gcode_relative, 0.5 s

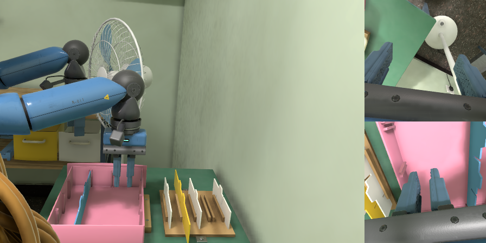R 382 -212 91, -1 0 -100, -94 34 0, 18. L 341 120 129, 0 0 -100, 0 100 0, 94. Base. Camera 110 -971 457, 47 85 -26, 88 -46 8

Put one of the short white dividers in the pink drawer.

T1 G91 G1 X96.8 Y-35.9 Z-0.1 A0.1 B0.1 C-0.2 S18.3
